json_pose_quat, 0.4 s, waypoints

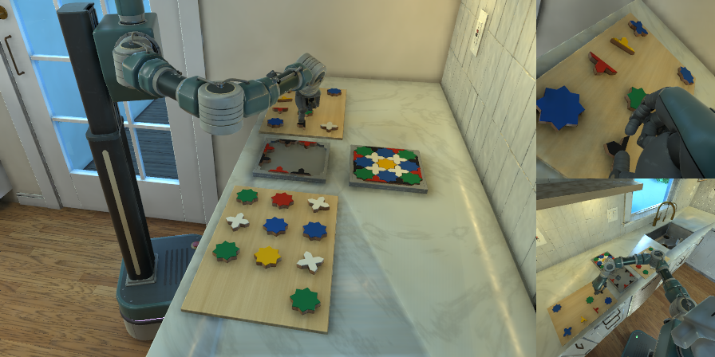R 527 -128 37, 0 0 -100, 23 97 0, 10, tips 18 29 107, 18 65 108, 7 44 74, -10 40 66, -21 40 59. Base. Camera 246 -1253 610, 13 81 -57, 99 -16 -1
{"arm": {"position": [0.527, -0.128, 0.037], "rotation": [0.001, 0.117, 0.993, 0.002], "gripper": 0.010, "thumb": [0.018, 0.029, 0.107], "index": [0.018, 0.065, 0.108], "middle": [0.007, 0.044, 0.074], "ring": [-0.010, 0.040, 0.066], "little": [-0.021, 0.040, 0.059]}, "base": [0.000, 0.000, 0.000]}

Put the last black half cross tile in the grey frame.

{"arm": {"position": [0.527, -0.127, 0.016], "rotation": [0.005, 0.113, 0.994, -0.001], "index": [0.018, 0.064, 0.108], "middle": [0.007, 0.044, 0.073]}}
